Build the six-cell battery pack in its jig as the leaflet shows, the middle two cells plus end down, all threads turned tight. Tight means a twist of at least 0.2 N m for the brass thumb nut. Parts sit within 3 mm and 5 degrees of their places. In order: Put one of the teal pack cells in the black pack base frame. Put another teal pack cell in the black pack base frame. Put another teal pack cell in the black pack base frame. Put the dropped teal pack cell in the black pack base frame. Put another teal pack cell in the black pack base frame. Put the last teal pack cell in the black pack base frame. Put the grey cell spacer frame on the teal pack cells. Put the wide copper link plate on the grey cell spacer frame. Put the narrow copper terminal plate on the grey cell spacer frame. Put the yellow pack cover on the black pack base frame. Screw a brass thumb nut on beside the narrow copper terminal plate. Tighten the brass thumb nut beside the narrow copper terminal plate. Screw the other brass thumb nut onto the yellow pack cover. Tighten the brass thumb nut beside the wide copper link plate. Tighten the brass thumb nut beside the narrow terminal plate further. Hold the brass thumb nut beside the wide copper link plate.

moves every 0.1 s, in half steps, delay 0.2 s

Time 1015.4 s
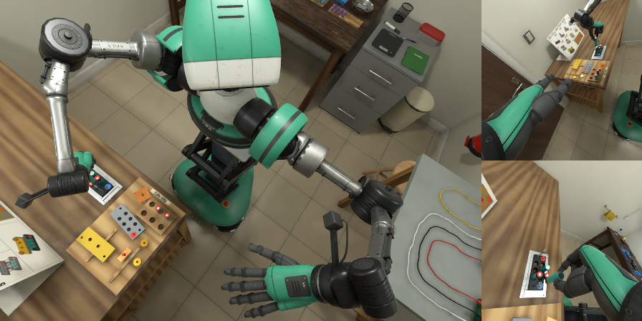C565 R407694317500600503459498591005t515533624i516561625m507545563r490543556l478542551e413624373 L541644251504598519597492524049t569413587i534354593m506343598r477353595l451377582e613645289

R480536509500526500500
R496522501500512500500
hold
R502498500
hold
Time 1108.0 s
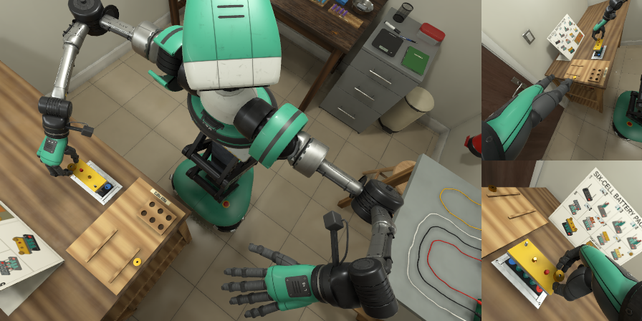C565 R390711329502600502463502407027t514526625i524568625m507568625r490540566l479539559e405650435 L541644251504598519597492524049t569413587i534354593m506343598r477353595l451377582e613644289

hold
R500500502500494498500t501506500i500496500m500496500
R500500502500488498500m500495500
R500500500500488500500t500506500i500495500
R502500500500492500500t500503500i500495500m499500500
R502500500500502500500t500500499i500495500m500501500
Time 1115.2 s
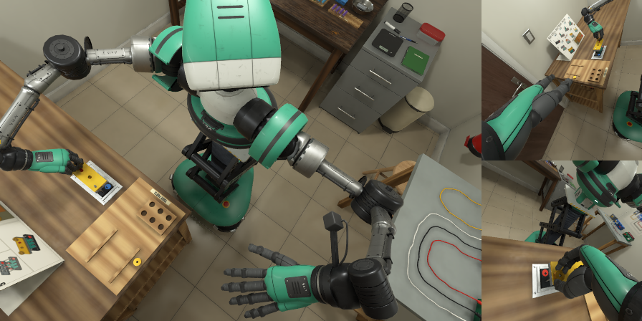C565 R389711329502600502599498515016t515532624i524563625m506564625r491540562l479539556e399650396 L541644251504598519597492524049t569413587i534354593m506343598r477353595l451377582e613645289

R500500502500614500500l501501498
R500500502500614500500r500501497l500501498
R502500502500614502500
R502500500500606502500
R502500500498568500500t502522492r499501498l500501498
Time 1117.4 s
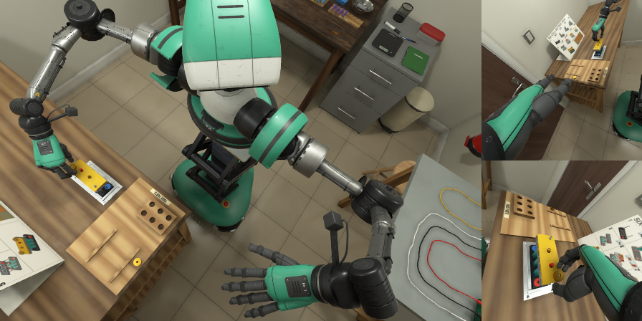C565 R389710330502600501530501405030t515524625i524569625m506569625r490540563l478540557e403650430 L541644251504598519597492524049t569413587i534354593m506343598r477353595l451377582e613645289

R502460500r500500502l501499502
R502476502
R500492500
hold
hold
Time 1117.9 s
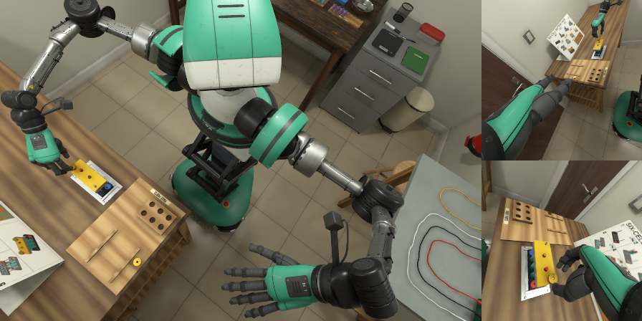C565 R389703330502600501530501405030t515524625i524569625m506569625r490540566l479539559e403648431 L541644251504598519597492524049t569413587i534354593m506343598r477353595l451377582e613644289

hold
Rt500496501i500505502m500502501r500500501
Rt500485502i499516503m500511502r500498512l500499504
Rt500473501i498529501m499521503r498512541l500501526
Rt500471498i497529498m498526501r497546554l497524546
Rt500478496m498526498r496564541l492559540
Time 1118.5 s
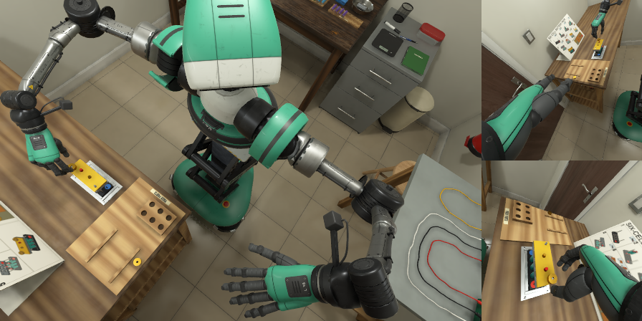C565 R389703330502600501530501405057t515510627i523586628m506580627r490538581l479537567e403648430 L541644251504598519597492524049t569413587i534354593m506343598r477353595l451377582e613644289

Ri499509497m499518497r499555515l490563517
R500498502r501527500l496542497
Rr501511498l501513495
Rl502505497
Rr500502500
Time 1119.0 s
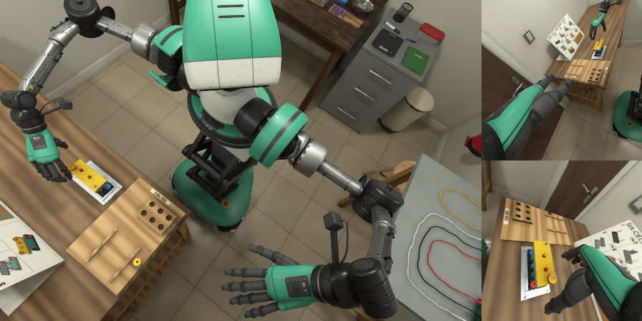C565 R389703330502600501530501405096t515488623i521603625m504606625r488605622l472602604e403648431 L541644251504598519597492524049t569413587i534354593m506343598r477353595l451377582e613644289

R503498496500496500500t500511502i500497500m500495500r500494500l500498501
R505492493500486500500t500516502i500491500m500489500r500488500l500493504
R510490485500470500500t500516501i500491500m500488500r500488500
R518494479500452500500t500512500i500494499m500488500r500488500l500494503
R523500471500438500500t500510500i500493499m500488500r500488500l500492503
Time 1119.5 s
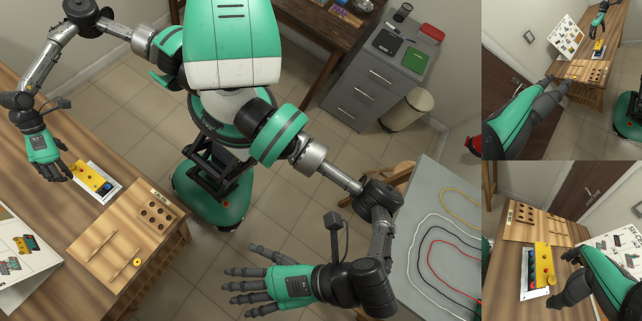C565 R390702329502600501537500407082t515500625i521595627m504599625r488598622l472599605e403648429 L541644251504598519597492524049t569413587i534354593m506343598r477353595l451377582e613644289

R525500468500430500500t500513500i500490500m500488500r500488500l500489503
R525500468498428500500t500514500i500489500m500488500r500488500l500490502
R525502468498428502500t500511500i500489500m500488500r500488500l500489500
R525502468500428502500t500502500i500489500m500488500r500490500l500489500
R525502468500428500500t500502500i500495500m500495500r500495500l500490500e505492406
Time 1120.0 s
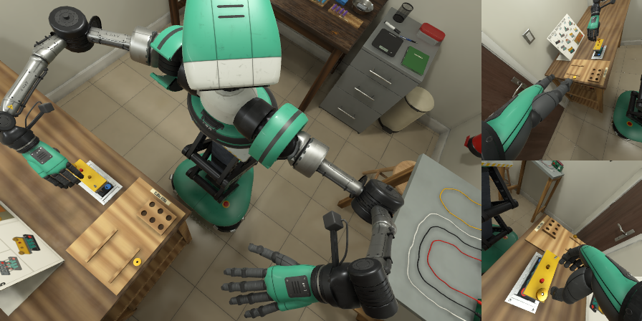C565 R396702321502600502582500443048t515519625i521582626m504581625r488580622l472585609e399646412 L541644251504598519597492524049t569413587i534354593m506343598r477353595l451377582e613644289

R527502468500430500500i500494500m500496500r500497500l500495500e511494409
R525500468500430500500t501507498i500496499l500498500
R525500468500428500500t500501500i500498500
R525502468500428500500t501506499i500496499m500498499
R527502468500428502500t500498501i501500500m499500500
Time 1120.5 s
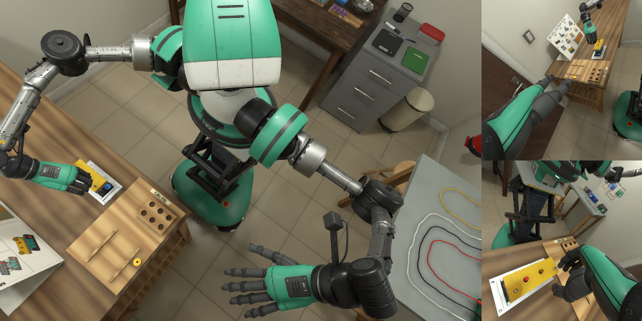C565 R403702313501600501600499504032t515524624i521571625m504571625r488572622l472574609e401646388 L541644251504598519597492524049t569413587i534354593m506343598r477353595l451377582e613644289

R527500468500428502500
R525500468500428502500i500501500
R525502468500428500500
R527502468500428500500e549490435
R527502468500428502500e552476441
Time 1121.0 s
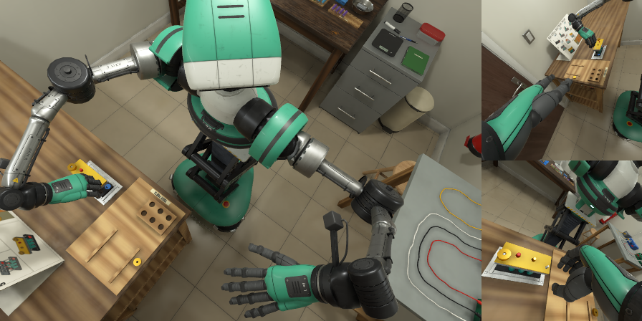C565 R410702304500600501577499564032t515523625i521570625m503571625r488572622l472574609e410647366 L541644251504598519597492524049t569413587i534354593m506343598r477353595l451377582e613644289

R525500468500428502500e555470448
R525500468500428502500e552474454
R525500470500430500500e544482463
R525500470500428500500
R525500468498428500500
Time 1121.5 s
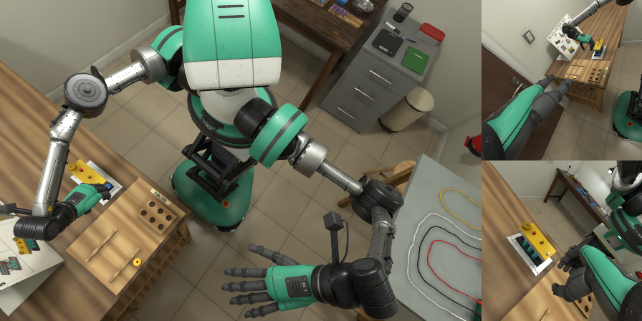C565 R417703296500600501522499598032t515523625i521570625m503571625r488572622l472574609e424642351 L541644251504598519597492524049t569413587i534354593m506343598r477353595l451377582e613644289

R525502468498428500500m501500500
R525502468500428502500
R527500468500428502500
R527500468500428500500
R525500468500428500500
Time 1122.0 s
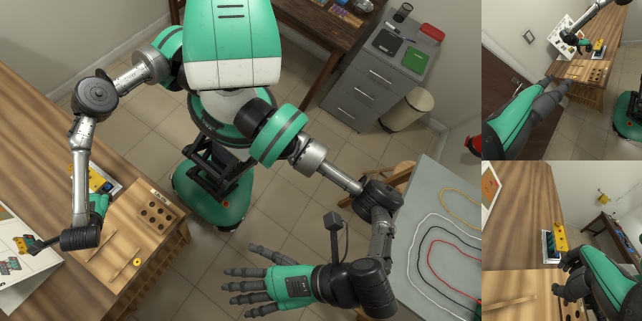C565 R424703287500600500452500588032t515523625i521570625m504571625r488572622l472574609e432637346 L541644251504598519597492524049t569413587i534354593m506343598r477353595l451377582e613644289

R525500470500430500500
R525500470500430500500e505472509
R525500470498428500500
R527500468500428500500
R527500468500430500500
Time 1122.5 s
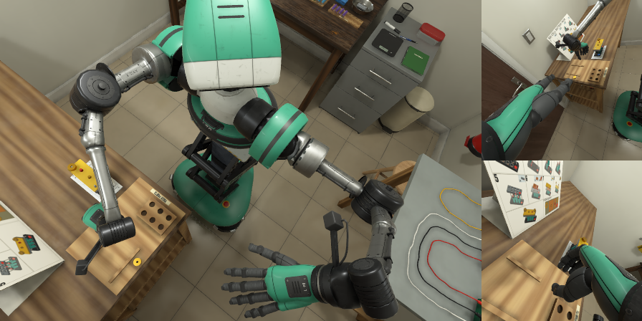C565 R430704279500600501411500546032t515523625i521570625m504571625r488572622l472574609e434633346 L541644251504598519597492524049t569413587i534354593m506343598r477353595l451377582e613644289

R525500468498430500500
R525500470498428500500
R525500470500428500500
R528502466500428500500
R531504460498430500500
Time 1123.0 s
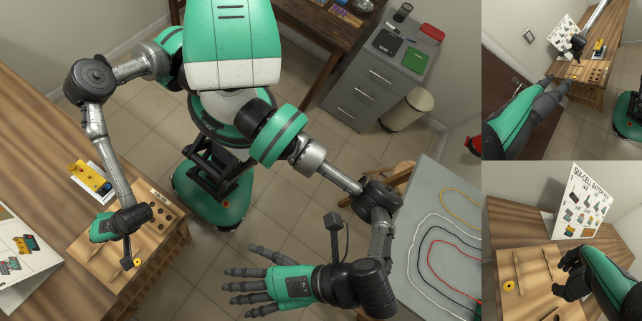C565 R438704270500600501403500476032t515523625i521570625m504571625r488572622l472574609e431628351 L541644251504598519597492524049t569413587i534354593m506343598r477353595l451377582e613645289

R534508455498430498500
R536516455500428498500
R531526458500428500500
R526540466498428500500e484528501
R518550475498430498500
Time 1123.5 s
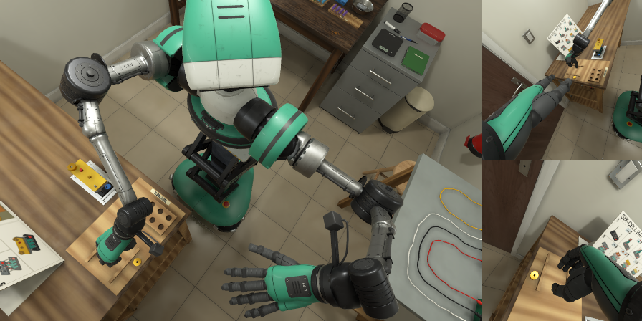C565 R446707260500600502433501426032t515523625i521570625m504571625r488572622l472574609e428630352 L541644251504598519597492524049t569413587i534354593m506343598r477353595l451377582e613645289

R511558483498434498500
R504560490498448498500
R501556496498472498500e484550501
R498540500500492498500e492534499
R500520502
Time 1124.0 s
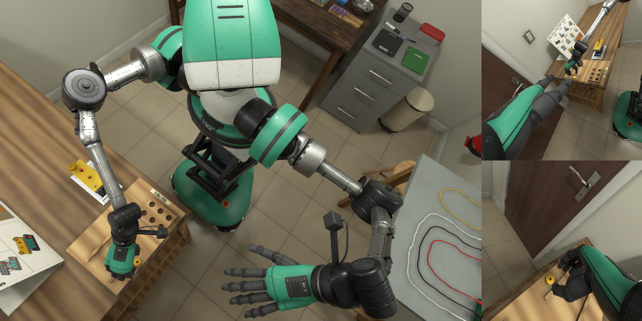C565 R450722255499600501483501401032t515523625i521570625m504571625r488572622l472574609e423642352 L541644251504598519597492524049t569413587i534354593m506343598r477353595l451377582e613645289

R500506502500500500500
hold
hold
R500508500498500502500
R500516498497500506500e498518500
R500524498499500508500e498530498
